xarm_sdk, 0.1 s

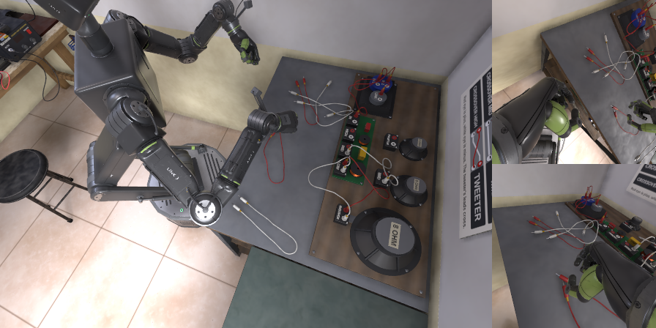R 497 -220 54, 2 41 -91, 100 -4 1, 11, tips 17 29 106, 18 65 108, 6 44 74, -10 40 66, -22 40 59. L 477 50 120, -16 -87 -46, -68 -24 69, 4, tips 17 -33 107, 18 -61 108, 7 -43 74, -10 -40 66, -21 -40 59. Base. Camera 256 -732 807, 7 47 -88, 94 -32 -9
right.set_servo_cartesian([497.4, -219.6, 54.0, 179.5, -24.1, 87.9])
right.set_gripper_position(94)
right.move_thumb(17.3, 28.8, 106.3)
right.move_index(17.7, 65.0, 107.8)
right.move_middle(6.2, 43.7, 74.0)
right.move_ring(-9.9, 40.4, 66.1)
right.move_little(-21.7, 39.6, 59.1)
left.set_servo_cartesian([476.9, 49.6, 119.5, 123.4, -33.7, -30.5])
left.set_gripper_position(35)
left.move_thumb(17.4, -33.2, 106.5)
left.move_index(18.0, -61.1, 107.6)
left.move_middle(6.6, -43.3, 73.7)
left.move_ring(-9.6, -40.2, 65.6)
left.move_little(-21.4, -39.5, 59.2)
base.move(0.0, 0.0, 0.0)

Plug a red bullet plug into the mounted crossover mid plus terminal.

right.set_servo_cartesian([495.7, -214.0, 39.2, 179.0, -24.0, 77.8])
right.set_gripper_position(92)
right.move_thumb(17.3, 28.6, 106.3)
right.move_index(17.6, 65.1, 107.7)
right.move_middle(6.1, 44.0, 74.2)
right.move_ring(-9.9, 40.4, 65.7)
right.move_little(-21.5, 39.6, 59.1)
left.set_servo_cartesian([476.8, 49.6, 119.5, 123.4, -33.7, -30.5])
left.set_gripper_position(33)
left.move_thumb(17.3, -32.6, 106.4)
left.move_index(18.0, -60.9, 107.6)
left.move_middle(6.6, -43.7, 73.1)
left.move_little(-21.0, -39.5, 58.7)
base.move(-0.1, 0.0, 0.0)
